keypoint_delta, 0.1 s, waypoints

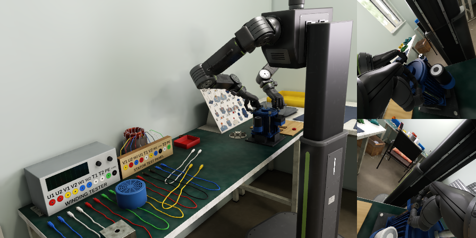R 505 458 1519, 3 99 -10, 38 -11 -92, 10, tips 15 24 91, 14 55 91, 6 37 62, -8 34 55, -18 33 50. L 372 459 1521, 10 99 -2, -97 11 20, 4, tips 15 -28 90, 15 -50 93, 6 -38 52, -8 -35 48, -18 -35 43. Base. Camera 627, -2 29 96, 100 8 0

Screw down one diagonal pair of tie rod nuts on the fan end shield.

R500500500499501505502500497t500500499i500500500m500500500r500500500l500500499 L500500500495501501504500499t500502500i500498499m500501500r500501501l500501500 B500500500
